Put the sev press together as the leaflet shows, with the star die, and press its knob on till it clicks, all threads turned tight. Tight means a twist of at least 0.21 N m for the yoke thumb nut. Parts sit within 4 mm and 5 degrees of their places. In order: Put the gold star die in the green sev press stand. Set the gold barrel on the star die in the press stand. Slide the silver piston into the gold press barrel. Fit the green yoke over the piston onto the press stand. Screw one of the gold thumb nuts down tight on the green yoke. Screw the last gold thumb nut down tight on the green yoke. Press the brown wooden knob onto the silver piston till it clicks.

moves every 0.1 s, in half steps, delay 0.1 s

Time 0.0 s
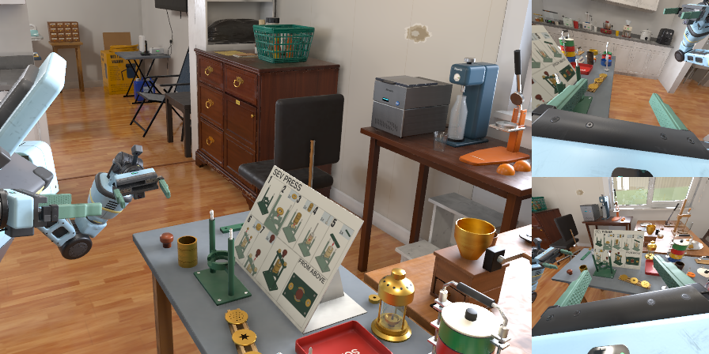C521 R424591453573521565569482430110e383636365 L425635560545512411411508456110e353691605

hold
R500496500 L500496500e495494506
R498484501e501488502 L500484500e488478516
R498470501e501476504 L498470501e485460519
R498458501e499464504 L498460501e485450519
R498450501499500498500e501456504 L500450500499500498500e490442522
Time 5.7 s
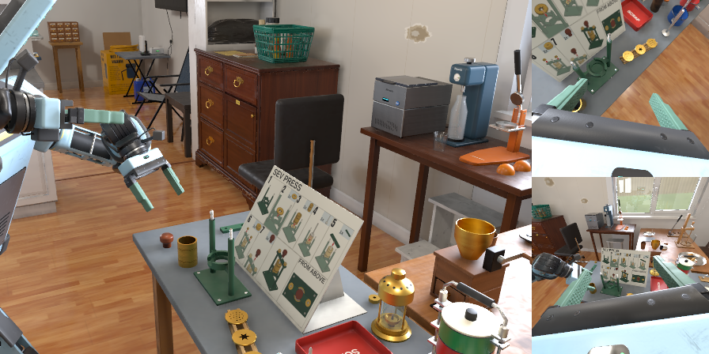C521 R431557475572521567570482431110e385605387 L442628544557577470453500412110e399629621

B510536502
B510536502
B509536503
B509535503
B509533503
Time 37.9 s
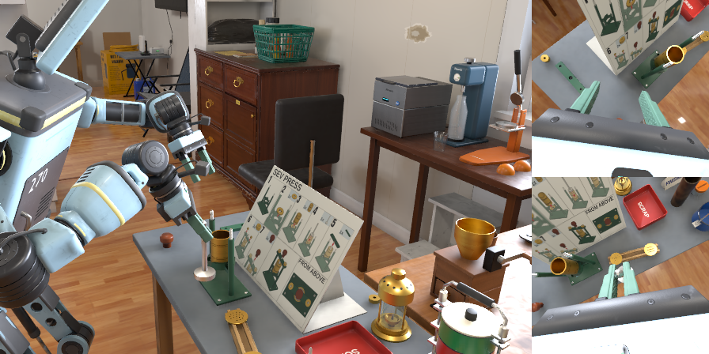C521 R472626497554583513523500403011e401612432 L460633597548585477456500410070e407608678

R486480617500486500500
R492482617502488499500
R501488611501488497500e555492577
R508496602499490498500e546492576
R516504587500492500500e536496570
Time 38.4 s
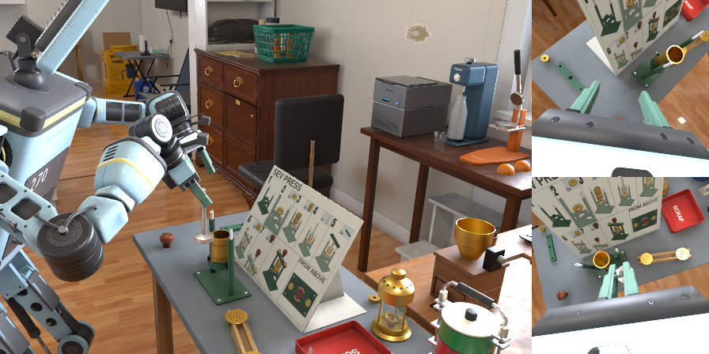C521 R469621528552583520535500406011e418611453 L460633597548585477456500410070e407608678

R524506572
R525512553502496499500
R522510537
R517508522
R510502514
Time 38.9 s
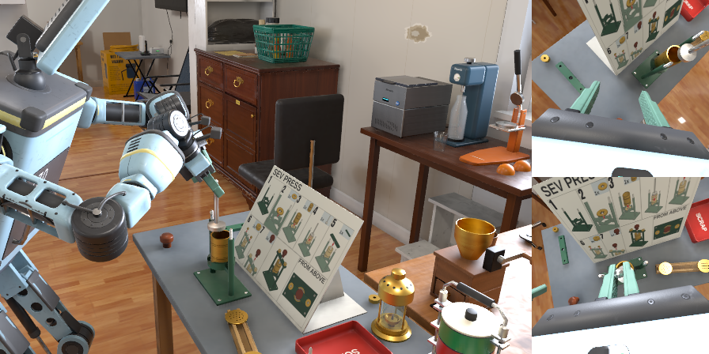C521 R475624546551583522539500408011e425611468 L460633597548585477456500410070e407608678

R506500505
hold
hold
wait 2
R499500498
R501502497
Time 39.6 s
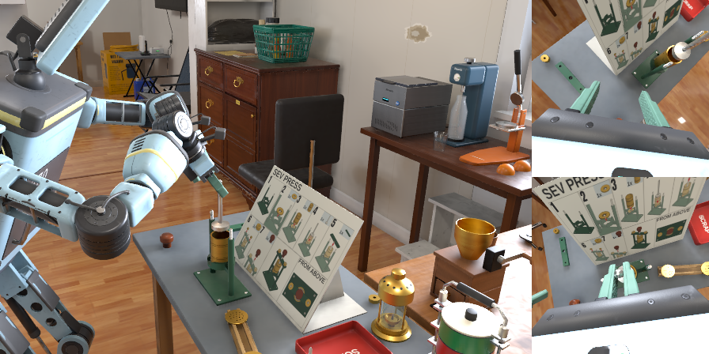C521 R477625548551583522539500408011e426611470 L460633597548585477456500410070e407608678

R503504495499500503500
R503508495
R501508497
R502510499
R500510500502500499500
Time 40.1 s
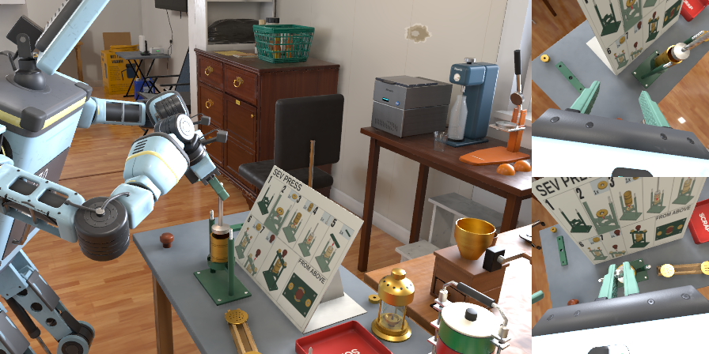C521 R477626547550584522539500408011e425612469 L460633597548585477456500410070e407608678

R498510501
R498510501
R500510500
R500508500
R499506498
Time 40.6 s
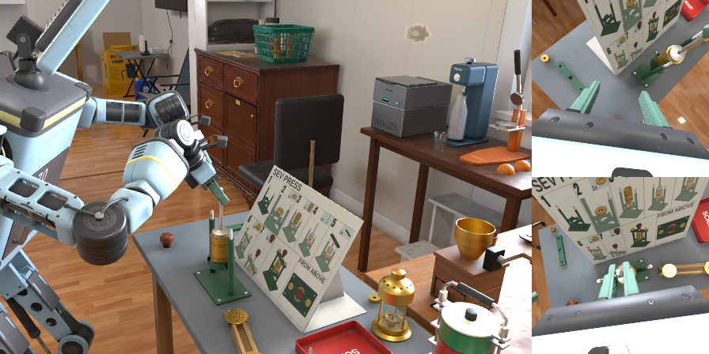C521 R477630547551583523539501408011e424614469 L460633597548585477456500410070e407608678

R499504498
R500502500
hold
hold
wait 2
R498512501
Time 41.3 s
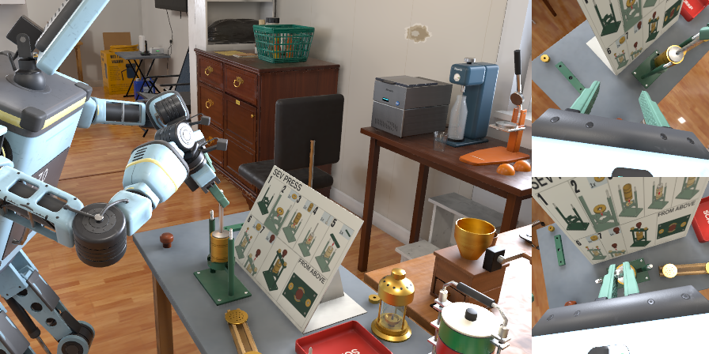C521 R478631547551583522539501408011e424615468 L460633597548585477456500410070e407608678

R498526501
R498544501
R500554500
R498556501
R497544499
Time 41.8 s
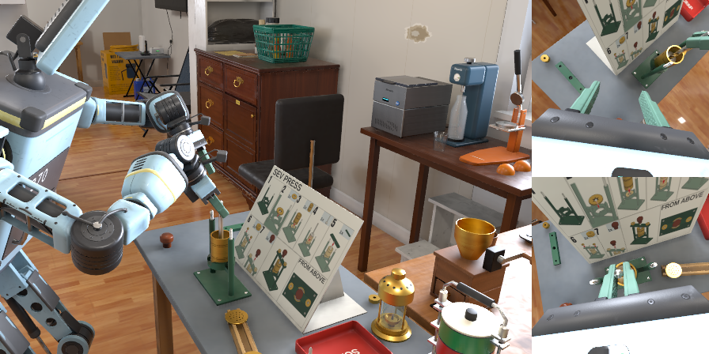C521 R478640547551583522539501408011e422619468 L460633597548585477456500410070e407608678

R497532499
R498518501
R500508500
hold
hold
